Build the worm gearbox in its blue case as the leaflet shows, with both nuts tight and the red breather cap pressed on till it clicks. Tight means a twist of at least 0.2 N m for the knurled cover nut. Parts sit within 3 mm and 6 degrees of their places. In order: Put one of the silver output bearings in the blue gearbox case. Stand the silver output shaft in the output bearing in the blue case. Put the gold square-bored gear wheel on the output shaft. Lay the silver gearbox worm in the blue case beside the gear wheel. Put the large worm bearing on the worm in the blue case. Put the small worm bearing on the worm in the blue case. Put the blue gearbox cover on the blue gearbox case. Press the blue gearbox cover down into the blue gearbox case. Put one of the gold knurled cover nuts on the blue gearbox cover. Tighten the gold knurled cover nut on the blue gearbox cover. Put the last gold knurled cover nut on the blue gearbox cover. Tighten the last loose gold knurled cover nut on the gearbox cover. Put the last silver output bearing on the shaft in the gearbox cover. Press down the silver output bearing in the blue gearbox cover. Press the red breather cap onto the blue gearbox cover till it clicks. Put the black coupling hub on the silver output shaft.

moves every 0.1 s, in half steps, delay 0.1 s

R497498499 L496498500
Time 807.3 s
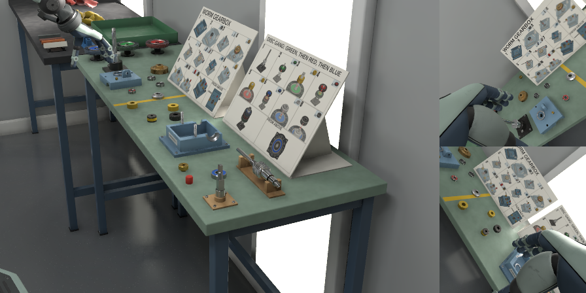C525 R413616639501600500582499557081t513490603i518589604m503589605r489590602e336530628 L381585734500600500418500443081t513510603i518411604m503411605r489410602e290535715

hold
Li501500500r500509501
R496498501 Lm501500500r500536496
Li502500500m502500500r502554473
Lr502543457
L498500501r502520462
hold
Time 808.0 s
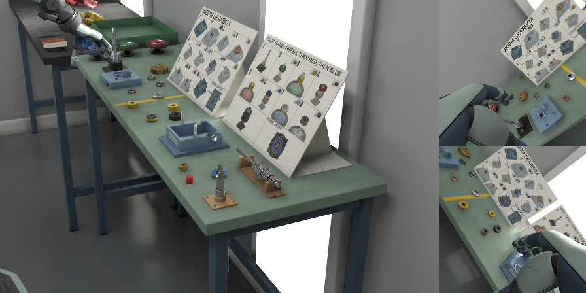C525 R413616639501600501583499556081t513490603i518589604m503589605r489590602e336530628 L381585734500600500418500443081t513510603i520411604m505411605r491466569e290535715

hold
R499500496500502500500 L493500503i500501501r500499496
R500510485500510500500t500503501i500497501m500496500r500496500 L478514515500496500500t500497501i500506501m500504500
R502522471500518500500t500504501i500495501m500495500r500495500 L461528532500490500500t500493501i500510501m500507500
R504530460500526500500t500505501m500495500r500495500 L444542548500484500500t500490501i500511500m500510500
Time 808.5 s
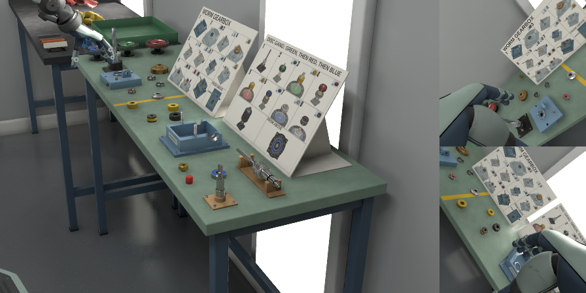C525 R413617637500600501585499552081t513491604i518587605m503587605r490587602e337530628 L378587737499600500419500441081t513509604i520416606m505413605r491466556e287534718

R507534452500532500500t500505500i500495500m500495500r500495500 L432552557499482498500t500489500m500511500
R508538450499534498500t500505501i500498500m500499500 L429556560499482498500t500489500i500506499m500511500
R508538450497534499500t500515501i500492501m500496500 L429556560500482500500t500490500m500510500
R510540449498534501500t500501500i500499500m500499500 L431556559501482502500t500495500i500505500m500505500
R509540447500534500500t500509501i500494501m500496500 L431556559500482500500t500496500i500502500m500501500
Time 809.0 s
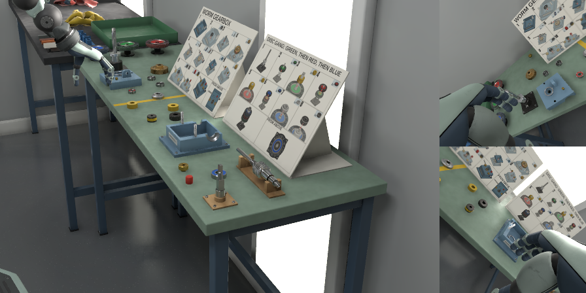C525 R416627624500600500597500525064t513503606i518579606m503582605r490582602e345533629 L361602752500600500430500429052t513493605i520428605m505429605r491466556e275534729

R509540447500534500500t500494499i500502499m500499500 L431556559500480500500t500486499i500507500m500505499r500500498
R507538448500532500500 L428556558500480500500t500498500i500502500m500502500r500501500
R508536450498532501500m500501500 L429554560500482500500t500491499i500506500m500506499r500500499
R509536451498532501500i500502500 L431554559500482500500t500505500i500499500m500499500r500500501
R507530458499526498500 L431556559500482500500
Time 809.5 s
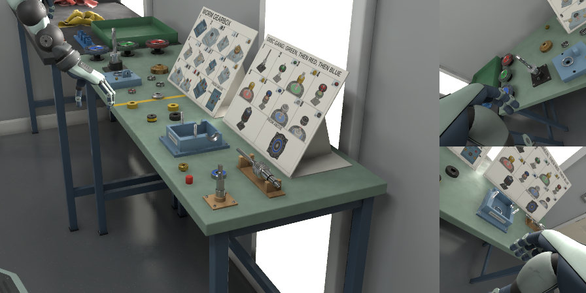C525 R419638610500600500600500494069t513499605i518580605m503580605r490582602e355538630 L342617768500600500443500418037t513484604i520434605m505434605r491466555e266538740

R505522468499520498500 L431556559500482500500e473528545
R502510482 L430556557500482500500e472532543
R499502496500504500500 L428556558501480502500e474532538
L429556560500480500500t500501500
L431556559500482500500
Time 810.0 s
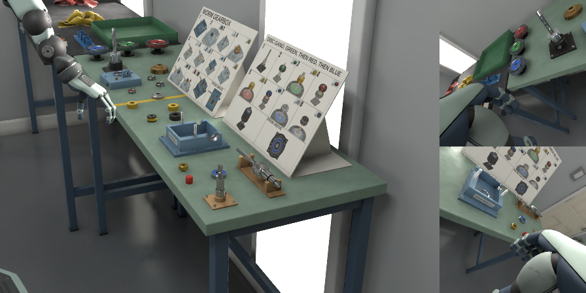C525 R420643604500600500598500481070t513498605i518581605m503581605r490582602e358541630 L324633784500600500459500409045t513489604i520432605m505431605r491466556e257546751

L430556557502482499500
L430554557502482499500
L432554557500482500500
L438550554500482500500
L448542544502486499500
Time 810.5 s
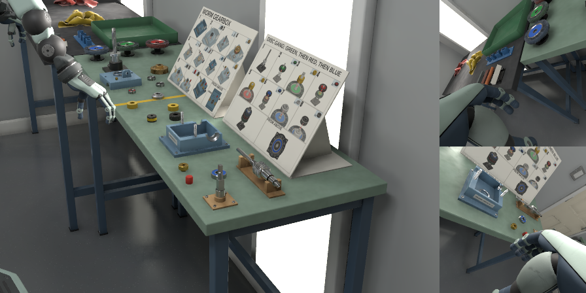C525 R420643605500600500598500481070t513498605i518581605m503581605r490582602e358541630 L305648800500600499475499403046t513490604i520432605m505431605r491466556e249556759

L460530531503490501500
L478514515
L493502503500498500500
hold
hold
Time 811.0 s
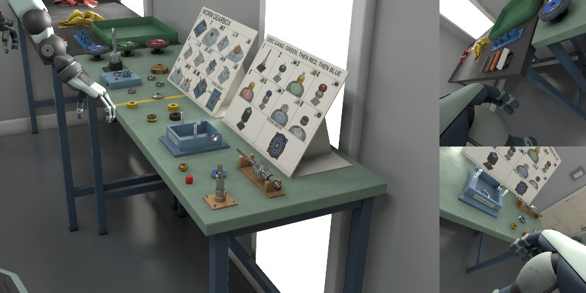C525 R420643605500600500598500481070t513498605i518581605m503581605r490582602e358541630 L299654806500600500481500402046t513490604i520432605m505431605r491466556e247559761

hold
hold
R499498496 L499498496
L499496496
hold
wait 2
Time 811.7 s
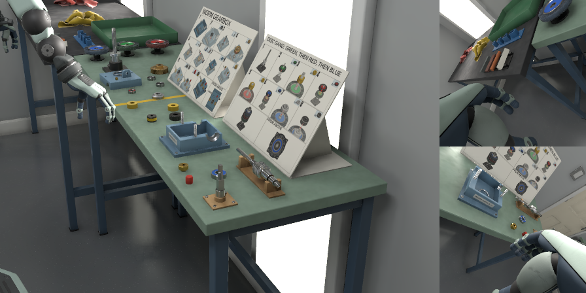C525 R420642604500600500598500481070t513498605i518581605m503581605r490582602e358541630 L299653806500600500481500402046t513490604i520432605m505431605r491466556e247559761

B502498499
B507493497
B513486495
B520479492
R506506493 B527472489
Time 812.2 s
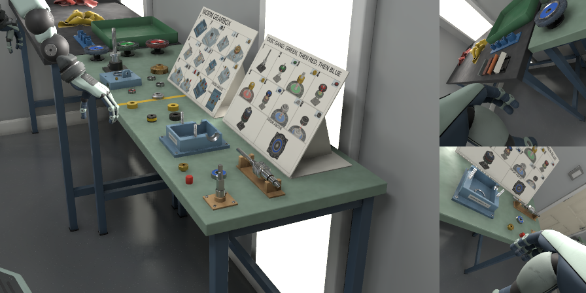C525 R426642601500600500598499480070t513498605i518581605m503581605r490582602e365541627 L308654804501600500480500402046t513490604i520432605m505431605r491466556e256559760

B534465486
B538460485
B541456483
B544453482
B546451481
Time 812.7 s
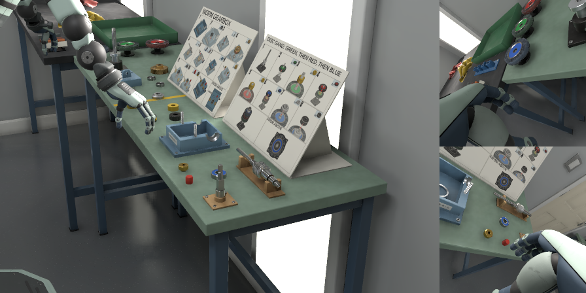C525 R453642585500600500597500474070t513498605i518581605m503581605r490582602e393541615 L348654795500600500474500403046t513490604i520432605m505431605r491466556e293559754

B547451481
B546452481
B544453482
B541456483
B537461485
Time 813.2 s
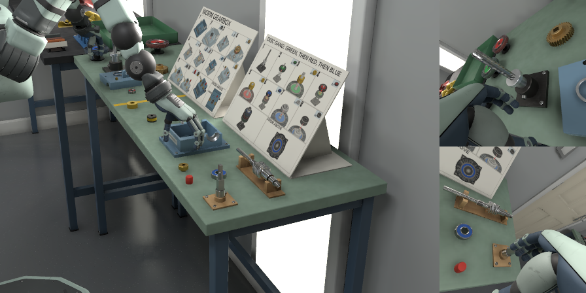C525 R484643564500600500594500467070t513498605i518581605m503581605r490582602e425541598 L393653781500600500467500405046t513490604i520432605m505431605r491466556e334559744

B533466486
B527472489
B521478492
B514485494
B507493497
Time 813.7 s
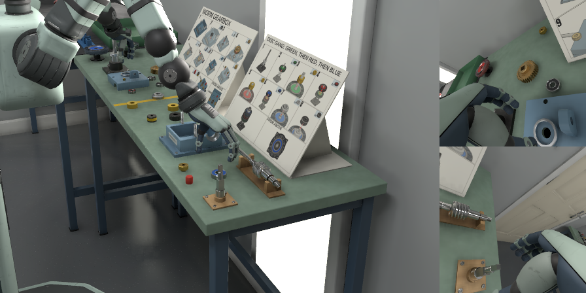C525 R500643551500600500593500464070t513498605i518581605m503581605r490582602e442540588 L417653772500600500464500407046t513490604i520432605m505431605r491466556e357559737

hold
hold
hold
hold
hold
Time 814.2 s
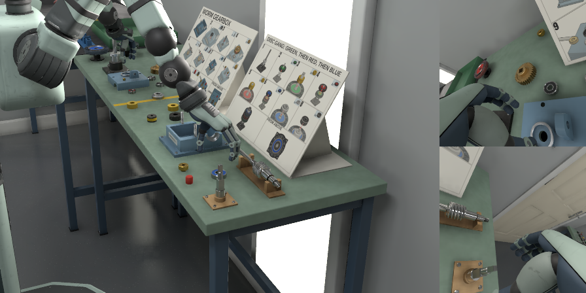C525 R499642552500600500593500463070t513498605i518581605m503581605r490582602e443541588 L417653772500600500464500407046t513490604i520432605m505431605r491466556e358559737

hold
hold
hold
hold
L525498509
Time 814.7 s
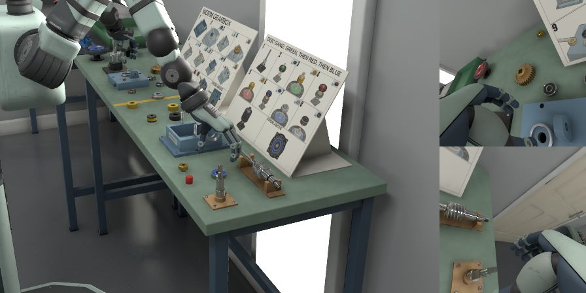C525 R500642551500600500593500463070t513498605i518581605m503581605r490582602e443541588 L417653772500600500464500407046t513490604i520432605m505431605r491466556e358559737

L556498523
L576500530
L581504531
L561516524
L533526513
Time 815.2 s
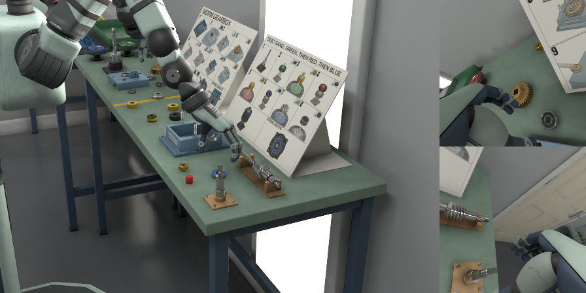C525 R500643551500600500593500464070t513498605i518581605m503581605r490582602e443541588 L435655780499600500464499407046t513490604i520432605m505431605r491466556e376563736

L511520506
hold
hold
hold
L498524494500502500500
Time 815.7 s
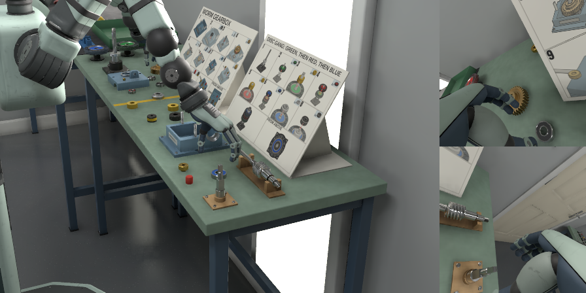C525 R500642551500600500593500463070t513498605i518581605m503581605r490582602e443541588 L437658781500600500464500407046t513490604i520432605m505431605r491466556e378565736

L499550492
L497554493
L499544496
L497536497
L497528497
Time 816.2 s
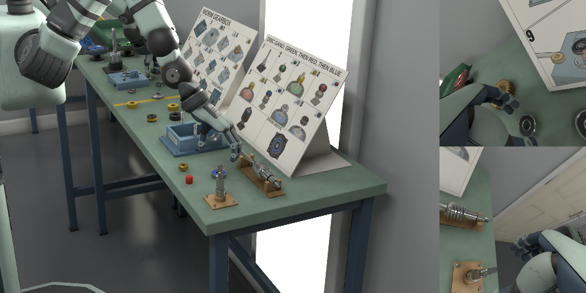C525 R500643552500600500593500463070t513498605i518581605m503581605r490582602e443541588 L437671779500600500463500407046t513490604i520432605m505431605r491466556e382572738

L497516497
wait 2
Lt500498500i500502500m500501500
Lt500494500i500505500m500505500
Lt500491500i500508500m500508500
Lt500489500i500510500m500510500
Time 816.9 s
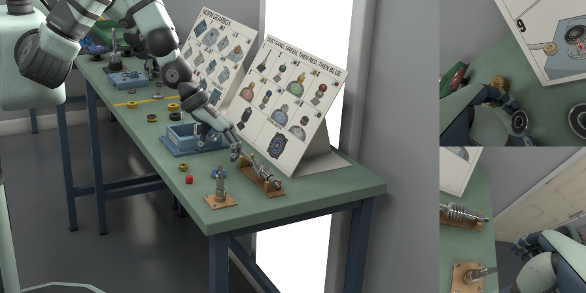C525 R500642551500600500593500463070t513498605i518581605m503581605r490582602e443541588 L436673779500600500463500407039t513487604i520435605m505434605r491466556e383573738

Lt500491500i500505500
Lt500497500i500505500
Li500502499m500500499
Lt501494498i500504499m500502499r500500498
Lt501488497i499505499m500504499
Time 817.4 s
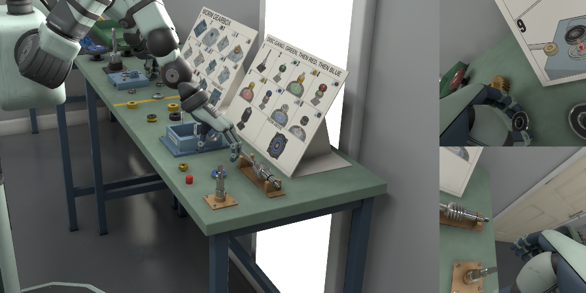C525 R500642551500600500593500463070t513498605i518581605m503581605r490582602e443541588 L437673779500600500463500407028t513481605i520442605m505440605r491466556e383573738

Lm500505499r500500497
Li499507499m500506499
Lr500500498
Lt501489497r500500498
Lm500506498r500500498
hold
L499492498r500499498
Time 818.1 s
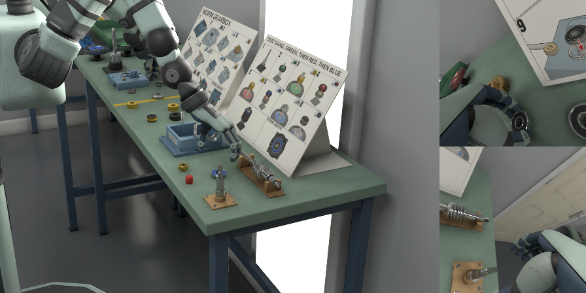C525 R500642551500600500593500463070t513498605i518581605m503581605r490582602e443541588 L436673779500600500463500407026t513480604i520442606m505441605r491466551e383573738

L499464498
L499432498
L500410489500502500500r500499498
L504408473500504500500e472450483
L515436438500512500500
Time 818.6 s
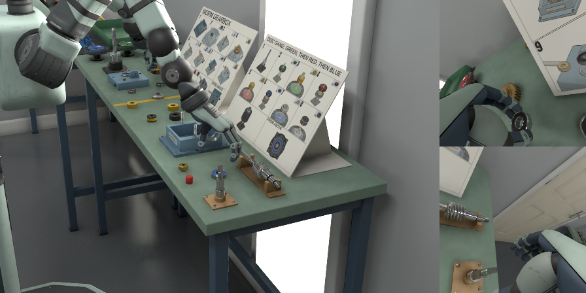C525 R500642552500600500593500463070t513498605i518581605m503581605r490582602e443540588 L437658778500600500462500408026t513480604i520442606m505441605r491465548e377563736

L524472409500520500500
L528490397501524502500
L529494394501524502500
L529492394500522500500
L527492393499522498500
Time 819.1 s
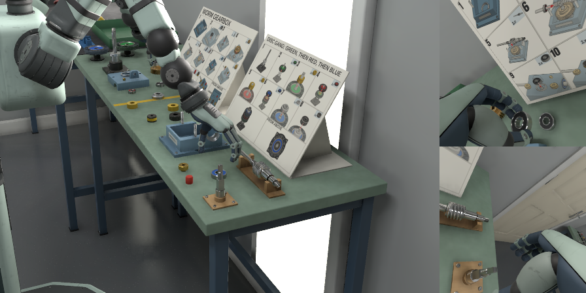C525 R500643551500600500593500463070t513498605i518581605m503581605r490582602e443541588 L444652753500600500445500416026t513480604i520442606m505441605r491464547e381555729

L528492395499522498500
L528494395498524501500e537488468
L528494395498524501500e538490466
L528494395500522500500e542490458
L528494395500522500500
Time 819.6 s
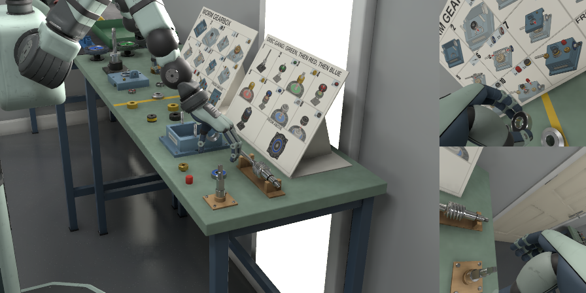C525 R500643551500600500593500463070t513498605i518581605m503581605r490582602e443541588 L452650725500600500428500430025t513480604i520442606m505441605r491464547e391551719

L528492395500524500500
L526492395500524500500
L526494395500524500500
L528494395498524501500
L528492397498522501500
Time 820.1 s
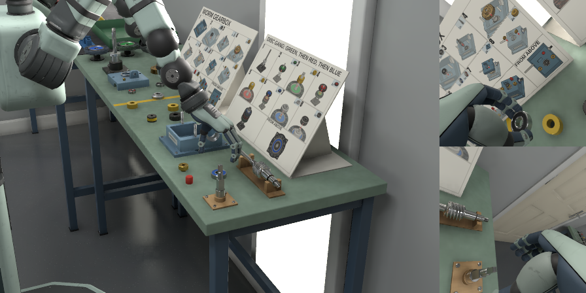C525 R500643551500600500593500463070t513498605i518581605m503581605r490582602e443541588 L460649696500600501415500448025t513480604i520442606m505441605r491464547e401548703

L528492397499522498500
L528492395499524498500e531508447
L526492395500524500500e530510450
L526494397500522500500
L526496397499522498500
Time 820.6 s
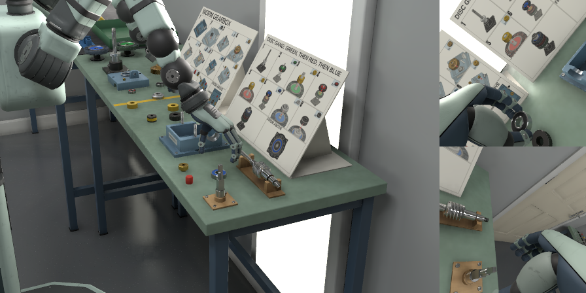C525 R500643551500600500593500463070t513498605i518581605m503581605r490582602e443540588 L469647668500600500406500467025t513480604i520442606m505441605r491464547e409549688

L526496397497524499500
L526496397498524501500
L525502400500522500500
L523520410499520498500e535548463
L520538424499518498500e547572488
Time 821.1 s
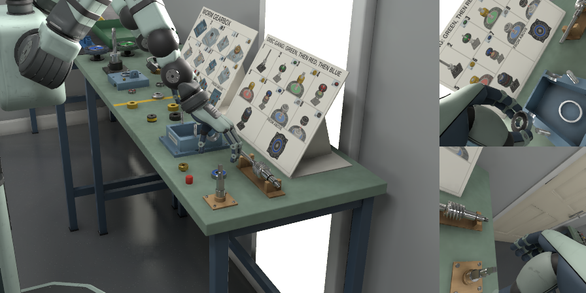C525 R500643551500600500593500463070t513498605i518581605m503581605r490582602e443541588 L477647640500600500401500488025t513480604i520442606m505441605r491464547e416556673

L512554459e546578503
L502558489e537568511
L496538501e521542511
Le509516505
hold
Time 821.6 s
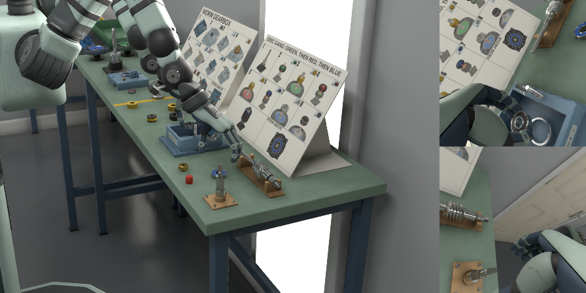C525 R500643551500600500593500463070t513498605i518581605m503581605r490582602e443540588 L479659632500600500400500494025t513480604i520442606m505441605r491464547e423570675

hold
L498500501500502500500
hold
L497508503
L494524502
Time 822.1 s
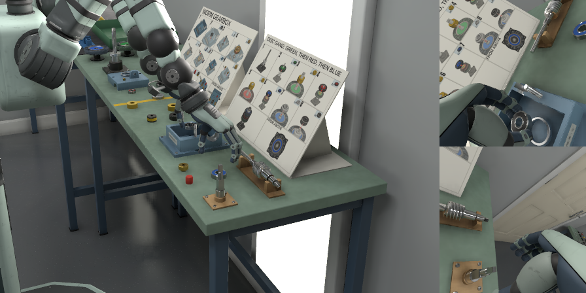C525 R500643551500600500593500463070t513498605i518581605m503581605r490582602e443540588 L479660632500600500400500495025t513480604i520442606m505441605r491464547e424570675

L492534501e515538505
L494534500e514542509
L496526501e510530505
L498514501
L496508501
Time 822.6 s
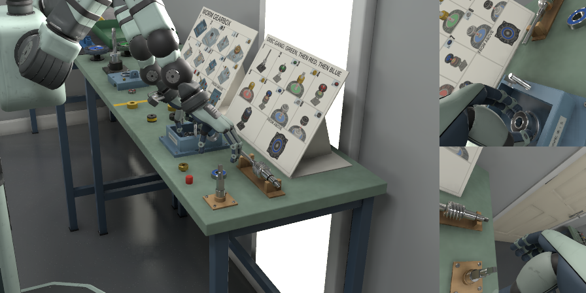C525 R500643551500600500593500463070t513498605i518581605m503581605r490582602e443540588 L479668632500600500400500495025t513480604i520442606m505441605r491464547e426577676

L496506501
L498504501t500495499i500503499m500503499
L498502501t500499500i500500501m500500501
Lt500501500i500499500m500499500
Li500499500m500498500
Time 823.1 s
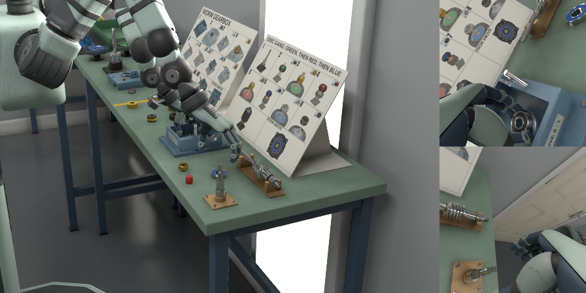C525 R500643551500600500593500463070t513498605i518581605m503581605r490582602e443540588 L479669632500600500400500495027t513482604i520442606m505442605r491464547e427578676

Li500498500m500498500
Lt500500499i500497500m500497501
Lt500501500i500496500m500496501
Li500496500m500495501
Li500498500
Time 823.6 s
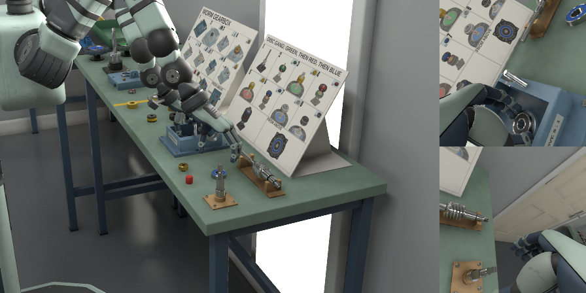C525 R500643551500600500593500463070t513498605i518581605m503581605r490582602e443540588 L479669632500600500400500495031t513483604i520439606m505440604r491464547e427578676

Lt500499500m500495501
L496494501t500499500m500498500r500501502
L496480501m500501500
L497476503t500497501i500505500m500504500r500502508
L496486501t500494500i500506499m500507500
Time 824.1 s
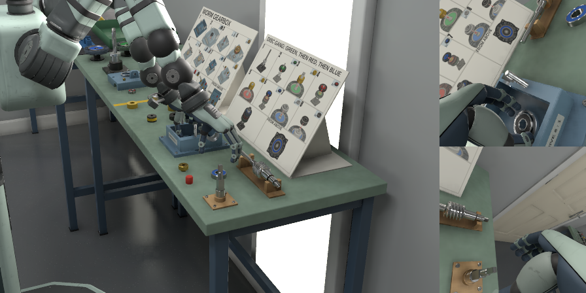C525 R500643551500600500593500463070t513498605i518581605m503581605r490582602e443540588 L479667632500600500400500495033t513483604i520438606m505437605r491465549e426576676

Lt500491500i500506500m500509500
L498498501t500495500i500506500m500505500
Lt500496500m500505500
Lt500499500m500502500
Lt500496499i500503499m500503499r500500499
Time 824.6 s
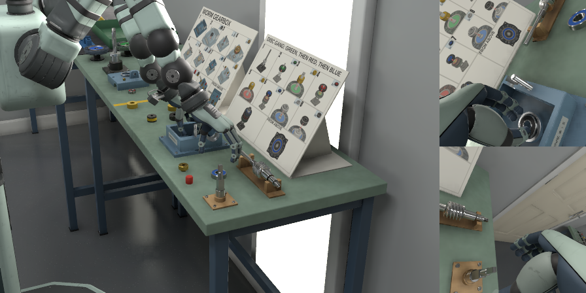C525 R500643551500600500593500463070t513498605i518581605m503581605r490582602e443540588 L479666632500600500400500495016t513475605i520447606m505446605r491467556e426576676

Lt500499500i500502500m500501500r500499500
Lt500499500i500501500m500501500
Lt500495498i499503499m500502499r500500499
Lt499500500i500501500m501500500r500501500
Lt500496499i500502499m500502499r500500499
Lt501494498i500503499m500503499r500500498
Lt501490497i499505498m499505498
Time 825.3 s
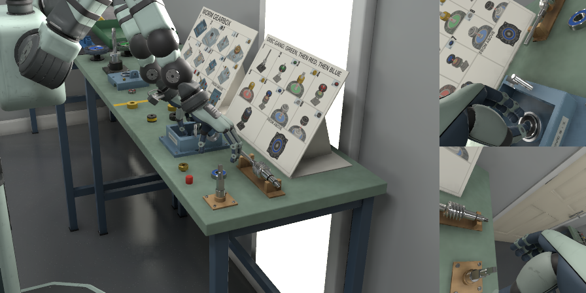C525 R500643551500600500593500463070t513498605i518581605m503581605r490582602e443540588 L479666632500600500400500495006t513469603i520452604m505450604r491466554e426576676

L496500501t500504501i500498501m500498501r500500501
Li500496502m500498502
hold
Lt500503501
L498500501
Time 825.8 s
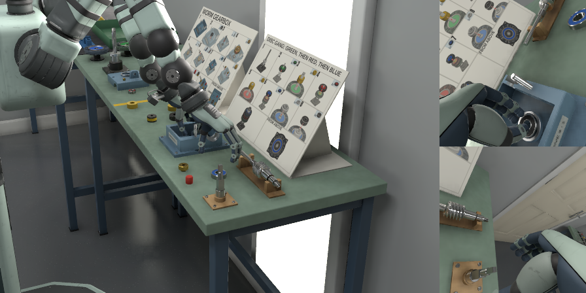C525 R500643551500600500593500463070t513498605i518581605m503581605r490582602e443540588 L478666632500600500400500495010t513472604i520449606m505449605r491466555e426576676

L498504501
L496506501
L496508501
L497508499
L497508499
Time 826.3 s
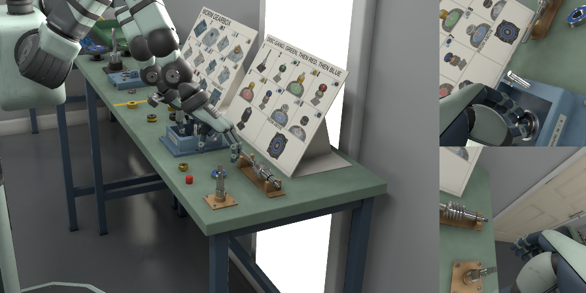C525 R500643551500600500593500463070t513498605i518581605m503581605r490582602e443540588 L479668632500600500400500495010t513473604i519450606m505449605r491466555e426577676

L496508501
Li501499500m500499500
hold
Li501498500
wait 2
Rt500498500i501502500m500502500r500493500 Lt499500501
Rt500495499i501506499m501504500r500471493
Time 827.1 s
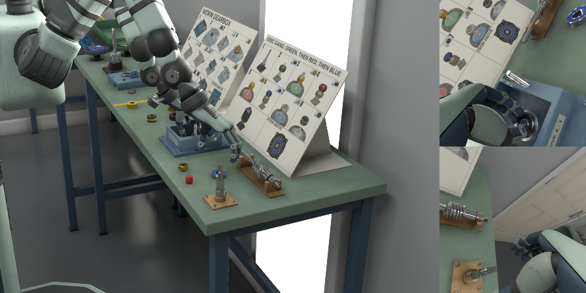C525 R500643551500600500593500463071t513498605i518581605m503581605r490580602e443541588 L479668632500600500400500495010t513472604i520449605m505449605r491466555e426577676

Rt500493499i502505500m502507500r501456474 Lt499501501
Rt500493499i501505500m502507500r502463459
Ri501503499m501505500r502482463 Li500501500
hold
Lt500502500
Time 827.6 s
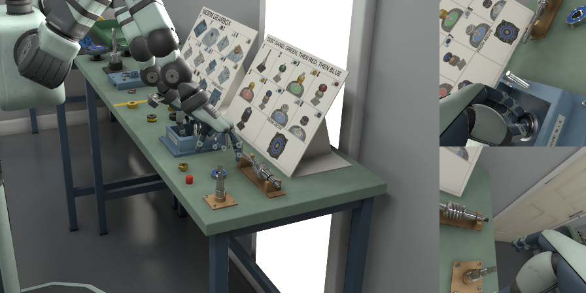C525 R500643551500600500593500463081t512489603i519586605m505589605r492534559e443541588 L478668632500600500400500495010t512472605i520449605m505449605r491466555e426577676

Rr500500497
Rt500503501i500498500m500497500 L498490501
Rt500507501i500495500m500493500 L498456501
Rt500510501i500493500m500490500 L499420503
Rt500511501i501495499m500489500 L496398506t500499500
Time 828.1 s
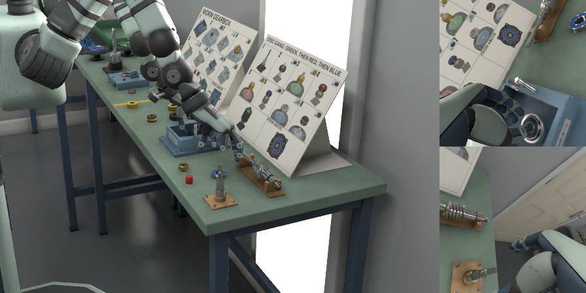C525 R500643551500600500593500463072t513496605i519579607m505583605r492534556e443540588 L479659632500600500400500495012t512473605i520449605m505449605r491466555e424571677

Rt500510500m500489500 L487412527500494500500t500503500i500496500m500496500
Rt500511500i500496499m500489500 L479450566500488500500t500506500i500493500m500493500e478468554
Rt500510500i500493500m500489500 L475480596500484500500t500510500i500490500m500490500e479484573
Rt500511500i500490500m500489500 L473494607500482500500t500511500i500489500m500489500e476488576
Rt500510500i500490500m500490500 L469500607500482500500t500511500i500490500m500490500e475490572
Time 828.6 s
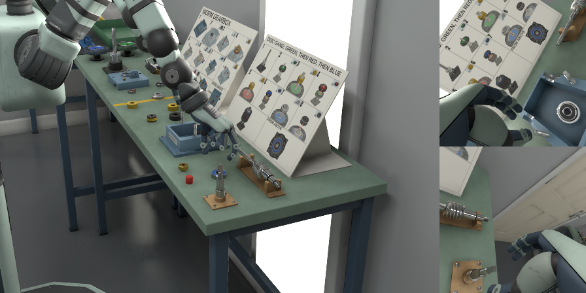C525 R500643551500600500593500463043t513512605i520569606m505566605r492534556e443541588 L474647650500600500401500484031t512482605i520439605m505439605r491466555e417562692

Rt500508500i500490500m500495500 L467502603500482500500e470494572
Rt500503500i500495500m500496500 L469502602500482500500e468498571
Rt500499500m500499500 L470502604500482500500e463500570
Rt501507499i500495499m500495499r500500499 L471504606500482500500e460502567
Rt500501500i500498500m500499500r500500499 L471504606501482502500e455506567
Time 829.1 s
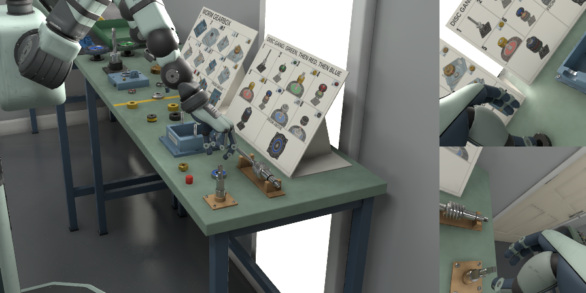C525 R500643551500600500593500463028t513519605i520560606m505558605r492534555e443540588 L466648678501600500406500467044t512489605i520433605m505432605r491466555e407560712

Rt500501500i500499500r499500500 L471504606501482502500e453510566
Rm500502500r500500501 L470504604500482500500e448512563
L470504604502482499500e446514560
L470504604502482499500
L470504604500482500500
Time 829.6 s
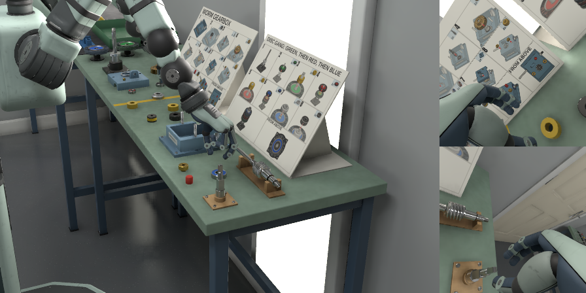C525 R500642551500600500593500463026t513520605i520559606m505559605r492534556e443541588 L459649707500600500412500452044t512489605i520433605m505432605r491466555e392564728

L470504604500482500500
L470504604500482500500
L470504604500482500500
L470504604502482499500e445528534
L470504604502482499500e447528529
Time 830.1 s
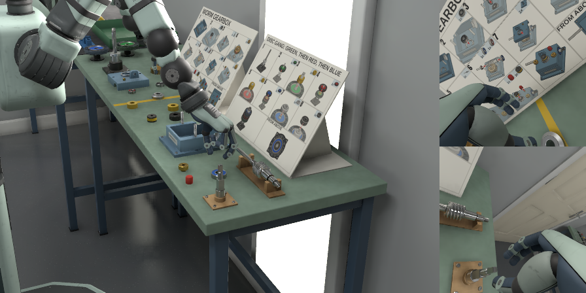C525 R500642551500600500593500463026t513520605i520559606m505559605r492534556e443541588 L451651736500600500422500438044t512489605i520433605m505432605r491466555e375569740

L470504604500482500500e453526523
L472502603500484500500e460524518
L471504602502484499500e467522515
L471504602502482499500e475522512
L471504602500482500500
